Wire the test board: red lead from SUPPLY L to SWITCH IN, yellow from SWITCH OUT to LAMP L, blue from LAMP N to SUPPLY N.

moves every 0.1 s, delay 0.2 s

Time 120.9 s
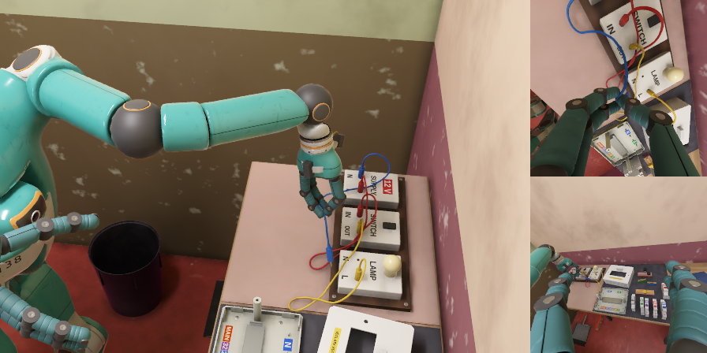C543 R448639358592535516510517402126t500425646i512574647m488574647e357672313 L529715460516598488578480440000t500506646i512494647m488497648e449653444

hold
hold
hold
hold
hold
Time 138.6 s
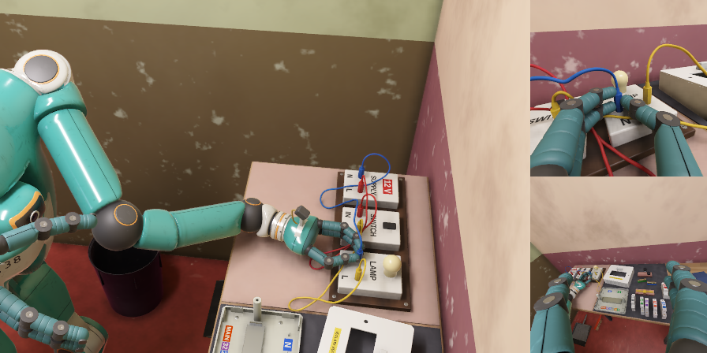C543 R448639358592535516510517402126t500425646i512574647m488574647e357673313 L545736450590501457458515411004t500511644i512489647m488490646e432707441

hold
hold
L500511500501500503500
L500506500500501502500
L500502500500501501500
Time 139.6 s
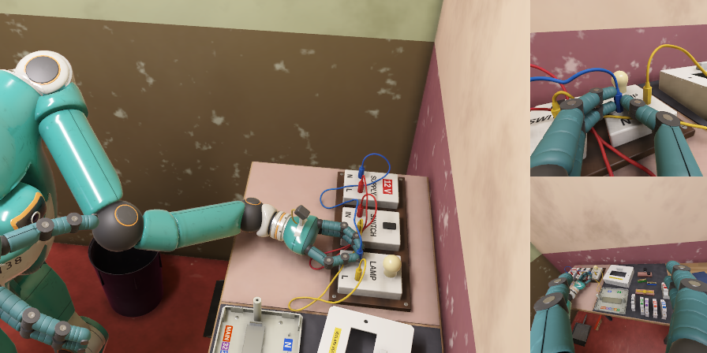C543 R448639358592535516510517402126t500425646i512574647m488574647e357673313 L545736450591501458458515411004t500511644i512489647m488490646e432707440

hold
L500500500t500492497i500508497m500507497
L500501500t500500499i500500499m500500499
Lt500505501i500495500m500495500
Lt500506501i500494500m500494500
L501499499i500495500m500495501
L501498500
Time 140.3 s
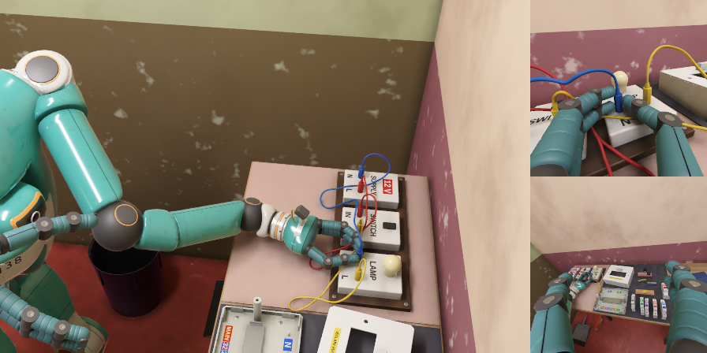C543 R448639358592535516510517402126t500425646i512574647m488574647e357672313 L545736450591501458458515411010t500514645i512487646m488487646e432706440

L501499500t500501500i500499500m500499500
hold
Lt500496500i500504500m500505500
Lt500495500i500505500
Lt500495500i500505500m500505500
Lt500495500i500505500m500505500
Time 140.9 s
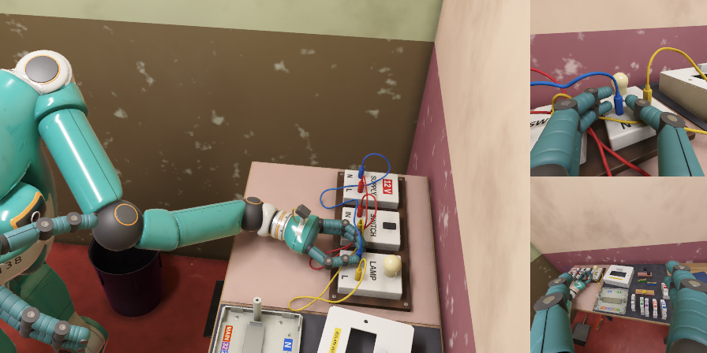C543 R448639358592535516510517402126t500425646i512574647m488574647e357673313 L545735449591501458458515411016t500517645i512484647m488484647e432706440

Lt500500499i500505500m500501500
Lt500495498i500503499m500504498
Lt500485493i500511495m500512495
Lt500476489i500517492m500519492
Lt500474486i500519490m500520490
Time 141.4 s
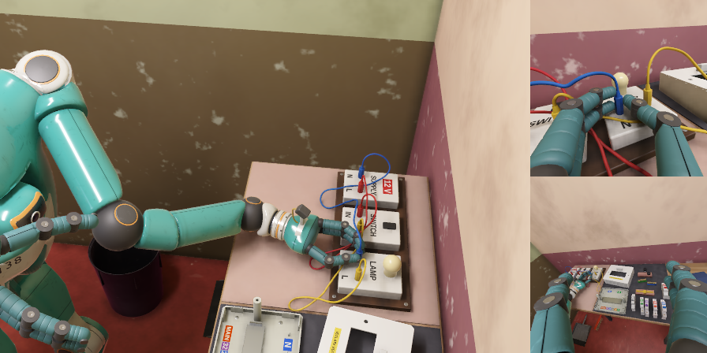C543 R448639358592535516510517402126t500425646i512574647m488574647e357673313 L545735449591501458458515410009t500514646i512489647m488488647e432706440

Li500519491
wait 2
L500501500t500474485i500521490m500522490
L500502500500500501500t500473484m500522489
L500504500
L500506500500500501500
L501508500
L501509500500500502500
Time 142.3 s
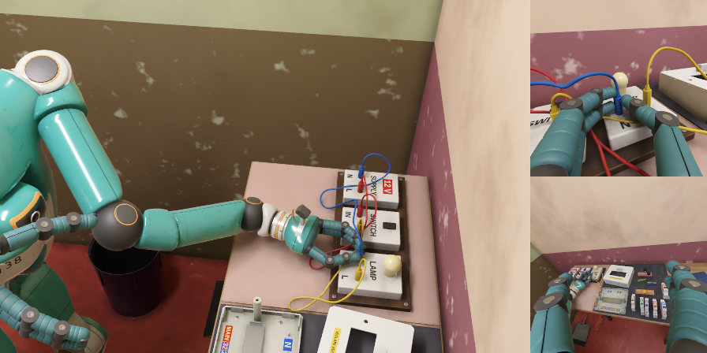C543 R448639358592535516510517402126t500425646i512574647m488574647e357673313 L545736449591501458458514410005t500511645i512489646m488489647e432706440

L500510500
L500511500
L500511500501500502500
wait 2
L500508500
L500506500500500501500
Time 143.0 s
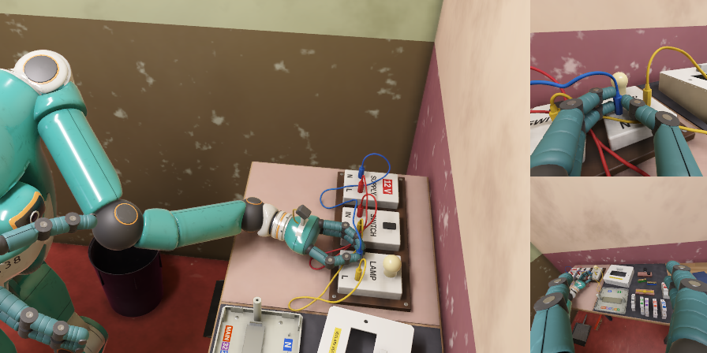C543 R448639358592535516510517402126t500425646i512574647m488574647e357673313 L545736449590501457458514411005t500511645i512489646m488489647e432706440

L500502500
L499499500500500500500
L500499500
L500499500
hold
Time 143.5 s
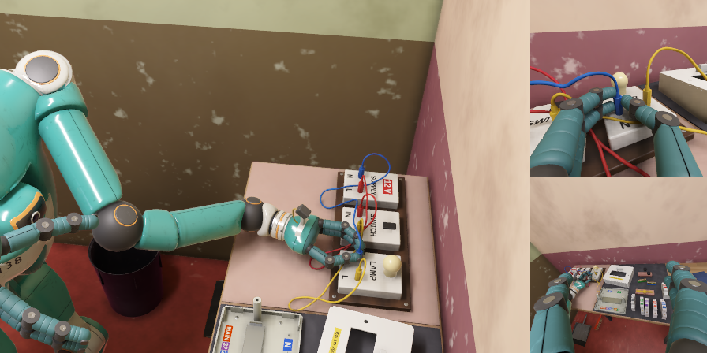C543 R448639358592535516510517402126t500425646i512574647m488574647e357673313 L545735449591501457458514410005t500511645i512489646m488489647e432706440

hold
L500500500t500474485
L500501500t500481490i500515493m500516493
Lt500495497i500503497m500504497
Lt500506501i500495500m500495500
L497500501t500507501i500494500m500494500e500497498
L493499503t500507501i500494501
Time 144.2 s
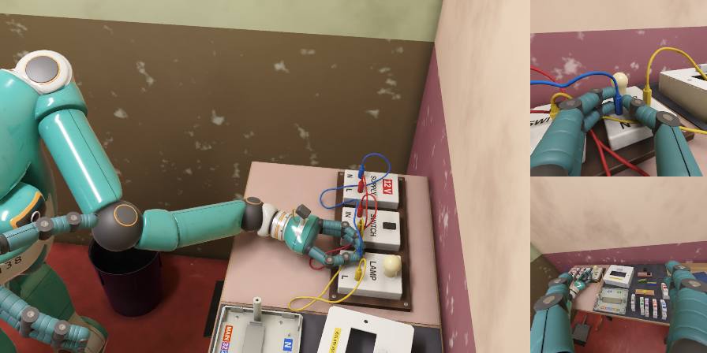C543 R448639358592535516510517402126t500425646i512574647m488574647e357672313 L545735449590501457458514410007t500512645i512488646m488488646e432706440

L488497505501501501500t500504500i500497500
L484494508502501502500t500504500i500496500m500496500
L481489509505503503500t500511500i500489500m500489500
L480487509508505504500t500519500i500481500m500481500
L481485509511507506500t500520500i500479500m500480500e499492495
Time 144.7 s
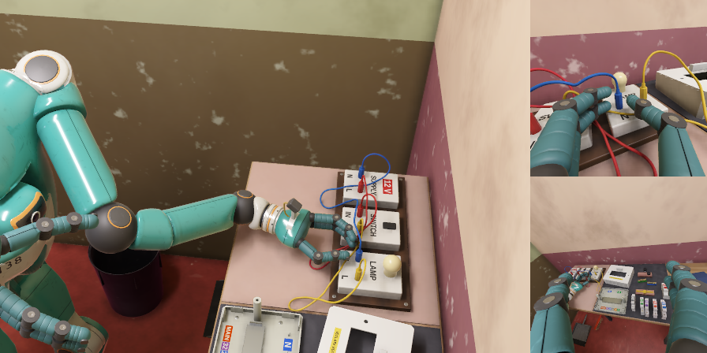C543 R448639358592535516510517402126t500425646i512574647m488574647e357673313 L539734452590504456456515411022t500520645i512482646m488481647e429706438

L482485509512508508500
L483483510513509509500m500492500
L483484510513509509500
L483483509513509509500
L483484508513509509500
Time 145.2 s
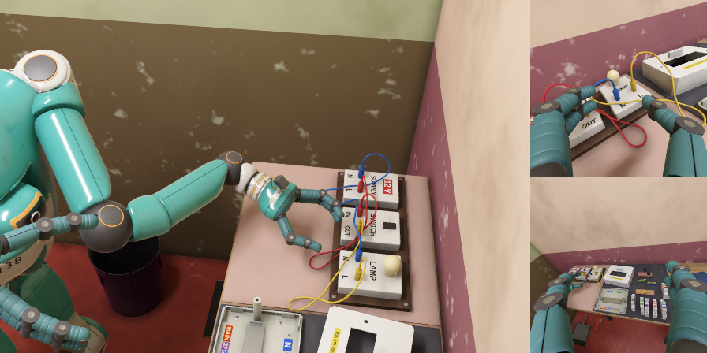C543 R448639358592535516510517402126t500425646i512574647m488574647e357673313 L529726457581526447442527423065t500542646i512460646m488460647e428702435

L483484508513509509500
L484485508513508508500e510488502
L487487507511507507500
L490489505508505506500
L494495504505503504500
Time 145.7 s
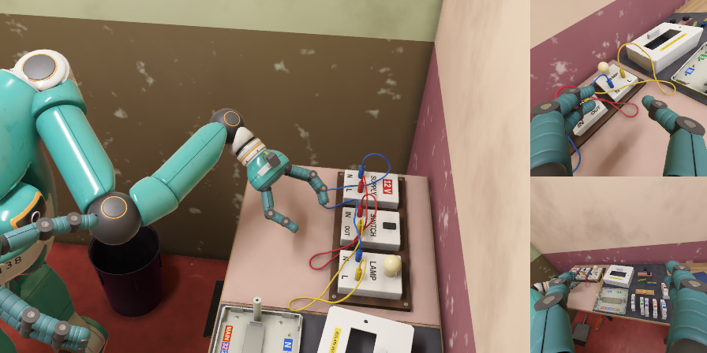C543 R448639358592535516510517402126t500425646i512574647m488574647e357673313 L520718461568548445428533439066t500542646i512459646m488459647e433697436

L497497501502502501500
L499499500501501500500
hold
hold
hold
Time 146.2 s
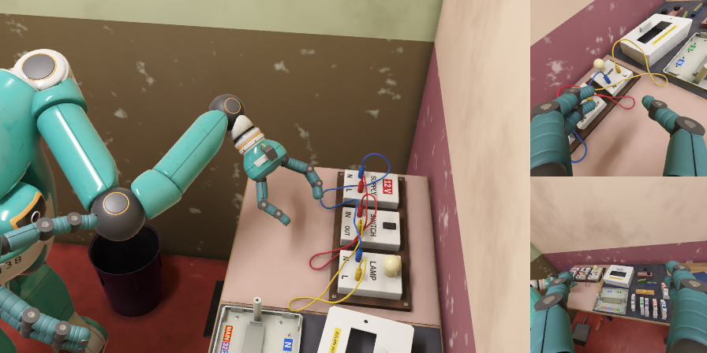C543 R448639358592535516510517402126t500425646i512574647m488574647e357673313 L517715462562557446423533446066t500542646i512459646m488459647e435695436

hold
hold
hold
hold
hold
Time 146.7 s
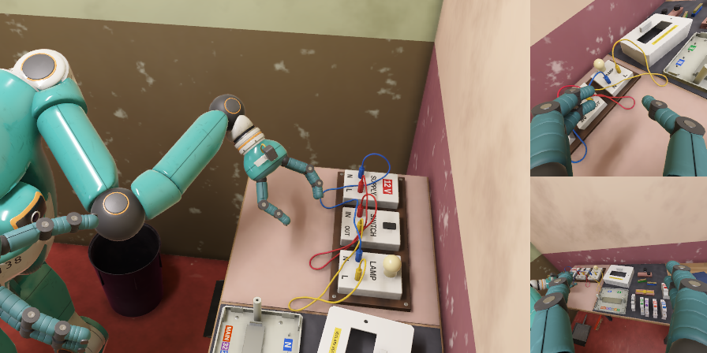C543 R448639358592535516510517402126t500425646i512574647m488574647e357673313 L517715462562557446423533446066t500542646i512459646m488459647e435695436

hold
hold
hold
hold
hold
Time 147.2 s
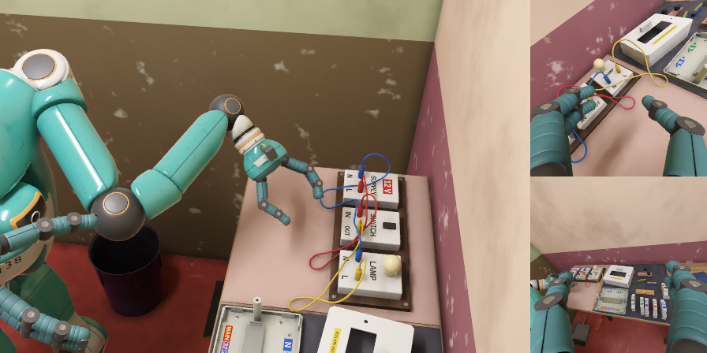C543 R448639358592535516510517402126t500425646i512574647m488574647e357673313 L517715462562557446423533446066t500542646i512459646m488459647e435695436

done
